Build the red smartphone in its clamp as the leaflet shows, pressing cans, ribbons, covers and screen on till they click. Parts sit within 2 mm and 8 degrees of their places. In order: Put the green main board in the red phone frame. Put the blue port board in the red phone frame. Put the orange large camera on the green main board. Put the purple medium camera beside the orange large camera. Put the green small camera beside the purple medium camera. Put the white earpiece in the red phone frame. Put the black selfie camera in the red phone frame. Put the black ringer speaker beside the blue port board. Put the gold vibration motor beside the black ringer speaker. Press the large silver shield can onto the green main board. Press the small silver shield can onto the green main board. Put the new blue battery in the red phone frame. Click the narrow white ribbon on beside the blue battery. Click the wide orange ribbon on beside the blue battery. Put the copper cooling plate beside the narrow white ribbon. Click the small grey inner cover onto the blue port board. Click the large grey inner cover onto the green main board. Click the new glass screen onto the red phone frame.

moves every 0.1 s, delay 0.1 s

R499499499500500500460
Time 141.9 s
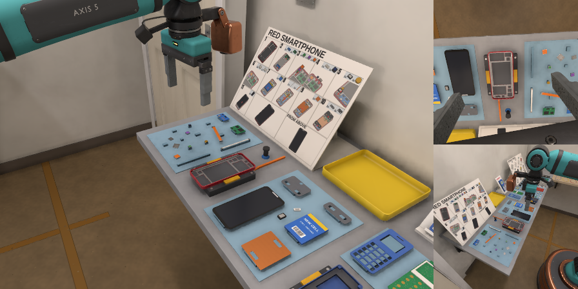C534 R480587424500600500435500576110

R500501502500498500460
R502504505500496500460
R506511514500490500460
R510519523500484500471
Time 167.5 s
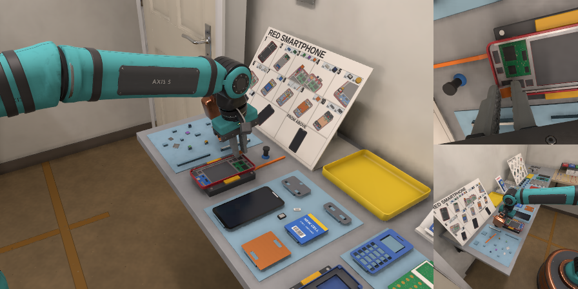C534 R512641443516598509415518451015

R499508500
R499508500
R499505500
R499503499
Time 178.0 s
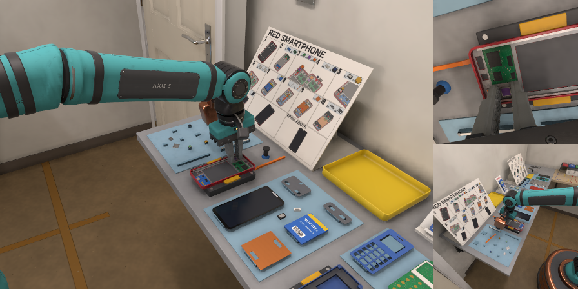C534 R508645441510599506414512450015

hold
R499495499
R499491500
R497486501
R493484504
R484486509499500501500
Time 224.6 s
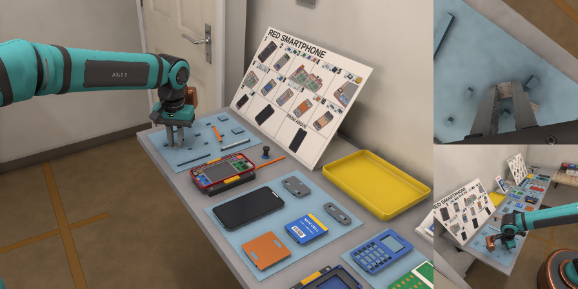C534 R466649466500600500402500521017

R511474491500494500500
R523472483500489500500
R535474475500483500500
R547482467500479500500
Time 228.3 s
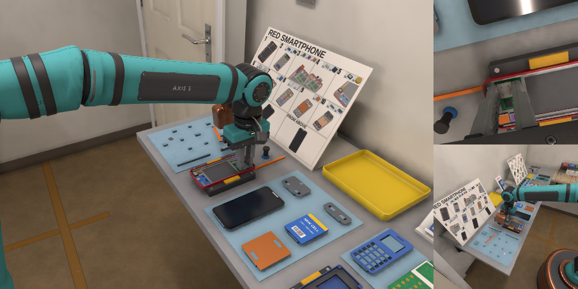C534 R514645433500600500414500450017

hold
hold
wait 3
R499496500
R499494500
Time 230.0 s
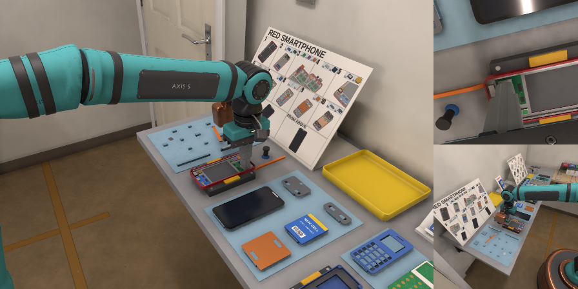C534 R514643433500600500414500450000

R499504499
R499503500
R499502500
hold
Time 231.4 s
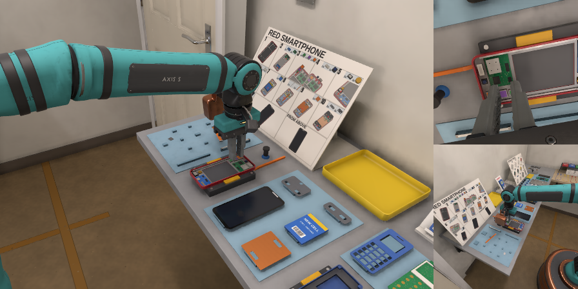C534 R505640440501600500416500446020

R441498546501492501500
R440498546501492501500
R440499547501492501500
R440501547500492500500
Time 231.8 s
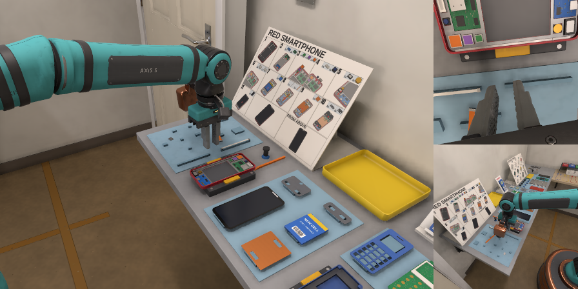C534 R488639454500600500421500439020

R440504547500492500500
R443508544500492500500
R448510540501492501500
R459510531501494501500
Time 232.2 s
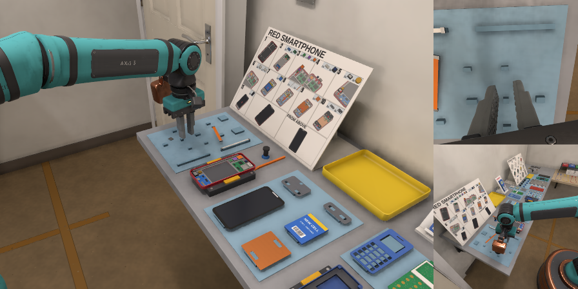C534 R472640466501600499426500433020

R471508522501495501500
R483505512
hold
hold
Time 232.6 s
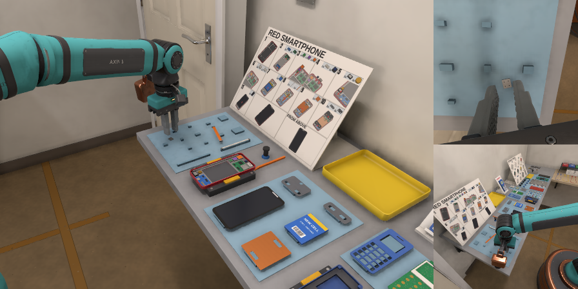C534 R460644475500600500430500429020

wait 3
R500499499
R501499499
hold
hold
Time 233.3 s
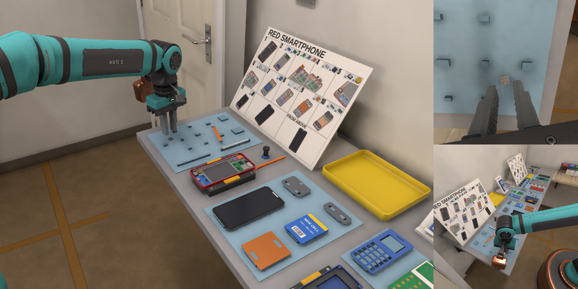C534 R460644475500600500430500429020

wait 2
R500505498500501500500
R500511498
R500516498500502500500
R500516499
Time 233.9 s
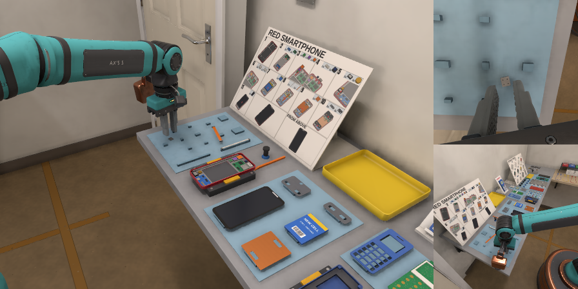C534 R460645475500600500430500429020

R499512499
R499508499
hold
R500501499
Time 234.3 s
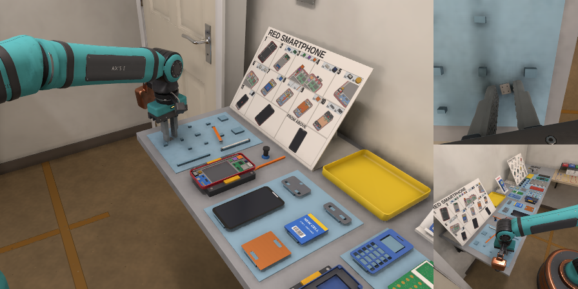C534 R460650475500600500429500430020

hold
hold
R500499499500500500490
hold
hold
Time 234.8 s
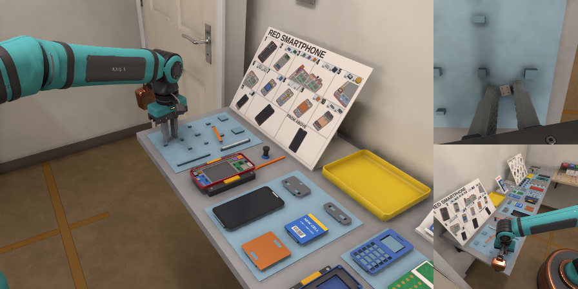C534 R460650475500600500429500430013

hold
R500498499
R500494499
R500488499
R504480496
R509473492500502500500
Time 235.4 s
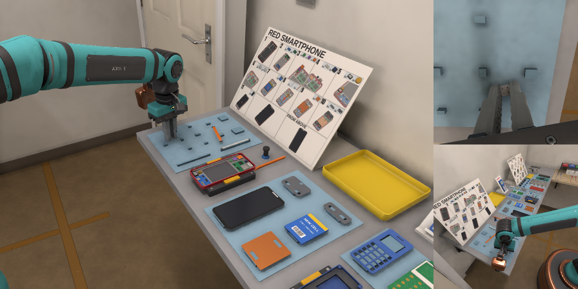C534 R460649475500600500429500430012

R521472483500503500500
R531474475500505500500
R542482468500506500500
R549489463500507500500
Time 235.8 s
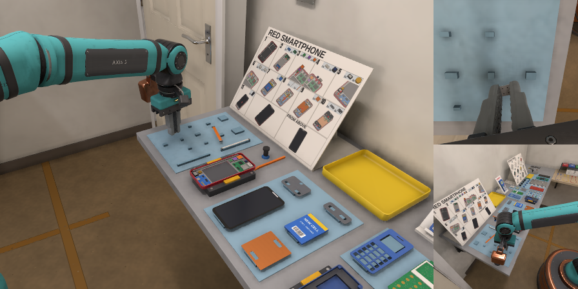C534 R467641471500600500426500432012

R552495460500507500500
R554498458500507499500
R554498458500507499500
R554499458500508499500
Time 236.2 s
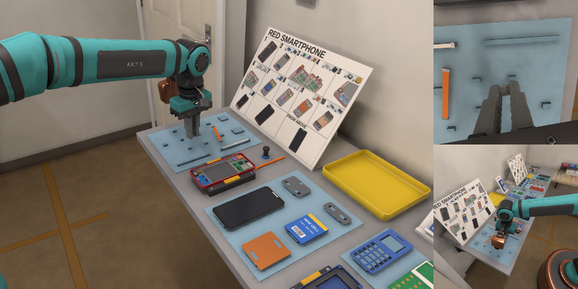C534 R483639459499600500422500438012

R554500458500508499500
R554502458499508500500
R551504460499507500500
R546505464499507500500
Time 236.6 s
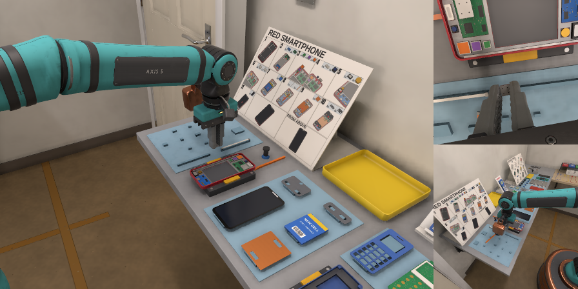C534 R499640447500600500417500445012

R536505472
R526504480500504499500
R514503488
R507501494
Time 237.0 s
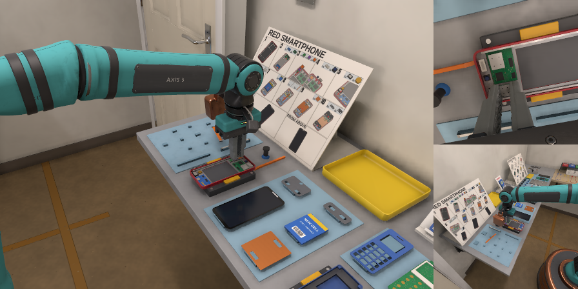C534 R511642439499600500414500449012

hold
hold
hold
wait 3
R498499500
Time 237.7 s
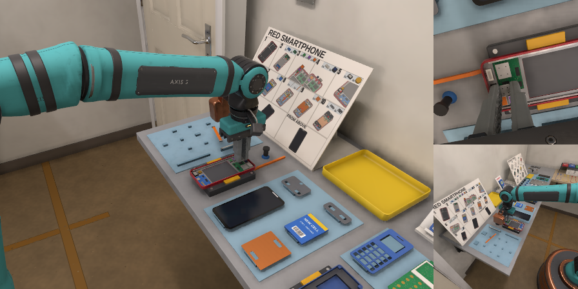C534 R512642438500600500414500450012

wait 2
R499501500
R499504500
R499506500
R499506500
hold
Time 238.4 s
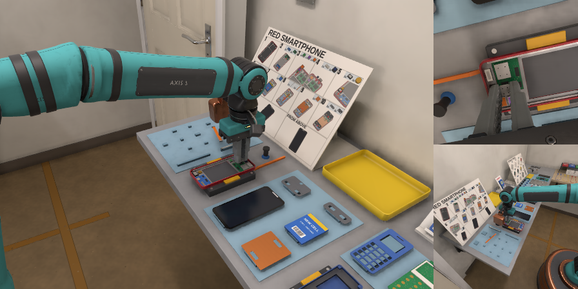C534 R512643438500600500414500450012

R499502500
hold
hold
hold
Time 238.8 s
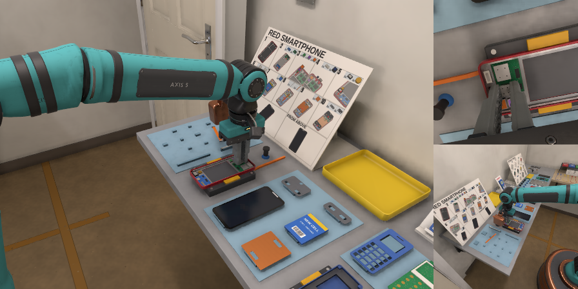C534 R512645438500600500414500450012

hold
R499498499
hold
hold
R500499499
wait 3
R499499500500500500503
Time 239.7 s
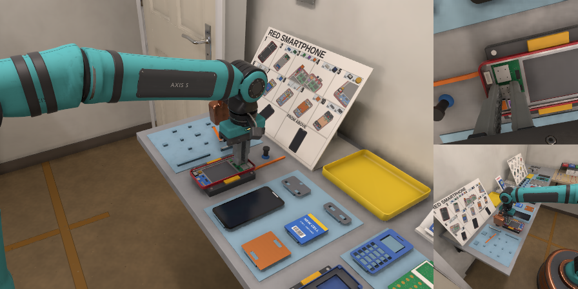C534 R512645438500600500414500450012

hold
hold
hold
R499496499
R499495499
